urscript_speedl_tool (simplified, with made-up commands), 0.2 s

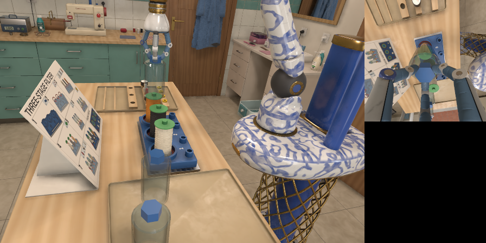R -76 239 895, 0 100 0, 88 0 -47, 30, tips 0 -24 145, 20 11 145, -19 11 145. Base. Camera 552, 4 49 87, 100 -9 0

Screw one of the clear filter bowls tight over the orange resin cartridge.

speedl(in_tool([0.002, 0.000, 0.085, 0.00, 0.00, 0.00]), a=5)
rq_move(228)
set_thumb([0.000, 0.000, 0.000])
set_index([0.000, 0.000, 0.000])
set_middle([0.000, 0.000, 0.000])
set_base([0.000, 0.000, 0.00])
